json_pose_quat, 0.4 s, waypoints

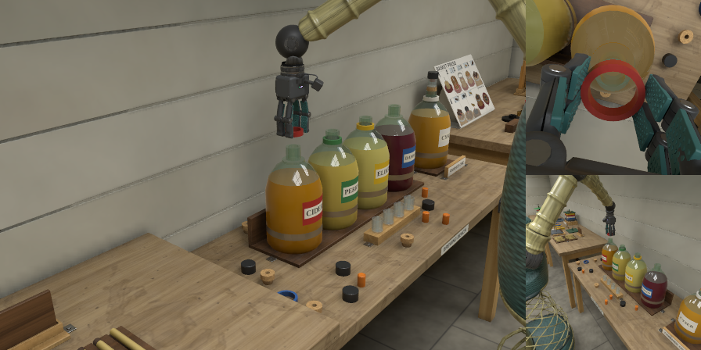R 762 -55 365, 0 0 -100, 11 99 0, 55. Base. Camera 6 1119 770, 55 -75 -36, -81 -58 -3
{"arm": {"position": [0.762, -0.055, 0.365], "rotation": [0.001, 0.058, 0.998, 0.002], "gripper": 0.055}, "base": [0.000, 0.000, 0.000]}

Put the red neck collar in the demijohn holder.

{"arm": {"position": [0.761, -0.056, 0.336], "rotation": [0.002, 0.059, 0.998, 0.001], "gripper": 0.045}, "base": [0.001, 0.000, 0.000]}
